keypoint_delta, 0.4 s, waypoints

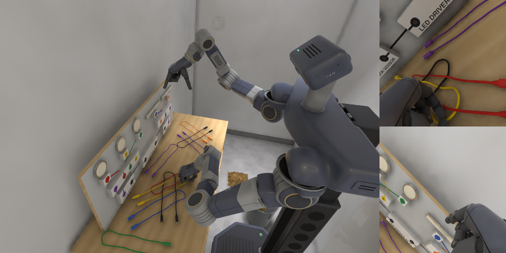R -48 415 869, 0 100 0, -100 0 5, 72, tips 15 -12 123, 15 105 124, 6 44 74, -10 40 66, -21 39 60. L 6 870 689, -2 99 -14, 99 0 -16, 0, tips 18 -39 107, 19 -52 109, 7 -43 67, -10 -40 60, -21 -40 54. Base. Camera 878, 1 59 80, 100 -2 0

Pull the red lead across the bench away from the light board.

R499501501496499499505499499t500500500i500500500m500500500r500500500l501500500 L503500499500500501500500501t500495497i501505497m500500499r499499498l500500499 B500500500
